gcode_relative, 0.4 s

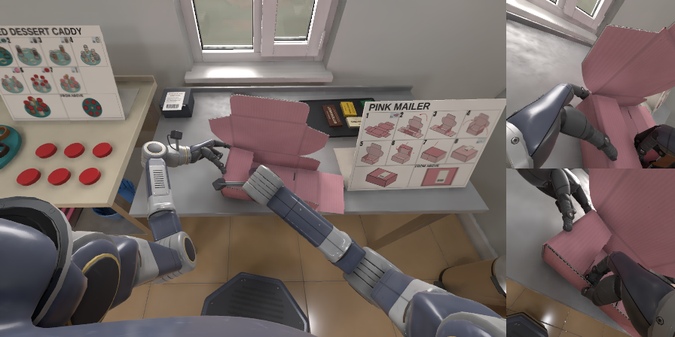R 409 63 813, -10 -1 -100, 98 16 -10, 0, tips 16 33 125, 22 45 123, 6 44 119, -10 43 56, -22 42 51. L 509 172 832, -12 -91 -41, -99 6 16, 96, tips 28 21 118, 23 -99 126, 6 -106 126, -10 -41 66, -21 -39 59. Base. Head 10 57. Camera 98 14 1429, 54 10 -83, 18 -98 0

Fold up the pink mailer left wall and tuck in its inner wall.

T1 G91 G1 X0.0 Y0.0 Z0.0 A0.0 B0.0 C0.0 S0.1
T2 G91 G1 X1.4 Y-0.1 Z-3.4 A0.4 B2.0 C-0.3 S93.2
T2 M100 (thumb) -6.0 -0.5 -0.7
T2 M100 (index) -0.3 -1.0 -0.1
